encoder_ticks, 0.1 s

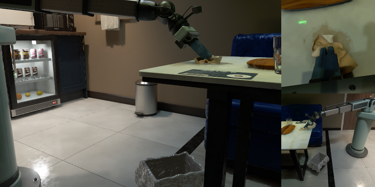R joints 23 83 173 173 -22 -41 -149, 937 -436 744, 53 -49 -69, -68 -73 0, 2. Camera 555 -1186 797, 19 96 -22, 98 -20 0
2311,2991,173,173,1799,1586,351,2

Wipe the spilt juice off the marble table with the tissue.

2322,2992,175,175,1809,1588,336,4
